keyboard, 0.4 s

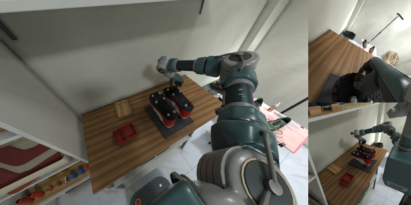R 147 484 566, 0 100 0, 95 0 32, 9, tips 16 29 125, 17 62 126, 7 45 64, -10 42 57, -22 41 51. Base. Head -30 49. Camera 678, 0 76 65, 100 0 0

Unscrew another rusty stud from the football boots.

> a1 w1 e36 z5 thumb -2 -3 0 index -1 4 0 middle 0 -1 7 ring 0 -1 4 little 0 -1 7
